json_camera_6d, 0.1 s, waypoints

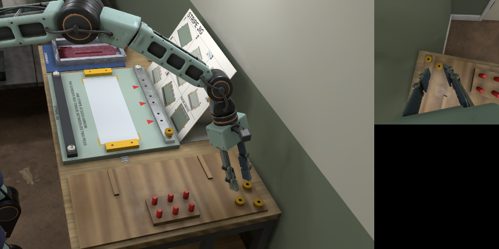R 142 146 1191, 24 86 44, -70 47 -54, 42. Base. Camera 943, 12 -77 -63
{"arm": {"position": [0.142, 0.146, 1.191], "rotation": [0.669, 0.177, -0.722, -0.702, 0.470, -0.536], "gripper": 0.042}, "base": [0.000, 0.000, 0.000]}

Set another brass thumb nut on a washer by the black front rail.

{"arm": {"position": [0.150, 0.168, 1.197], "rotation": [0.805, 0.042, -0.592, -0.531, 0.497, -0.686], "gripper": 0.042}, "base": [0.000, 0.000, 0.000]}
